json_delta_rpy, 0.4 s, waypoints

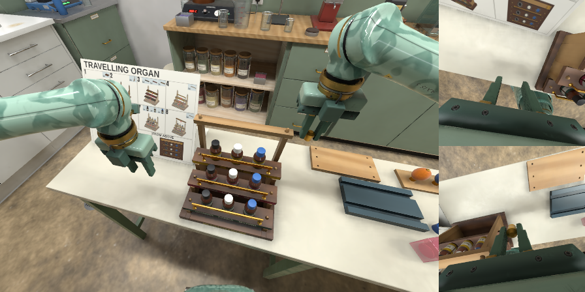R 471 -223 211, 0 0 -100, -22 -97 0, 21. L 420 203 130, -1 0 -100, -23 -97 0, 41. Base. Head 0 50. Camera 172 0 520, 64 0 -77, 0 -100 0

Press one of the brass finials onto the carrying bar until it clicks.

{"right": {"position": {"x": -1.5, "y": 52.7, "z": 59.9}, "rotation": {"roll": 0.1, "pitch": 0.0, "yaw": 0.0}, "grip": 0.00}, "left": {"position": {"x": -0.2, "y": 0.1, "z": 0.2}}, "base": {"forward": -0.1, "left": -0.2, "turn_left": 0.0}}
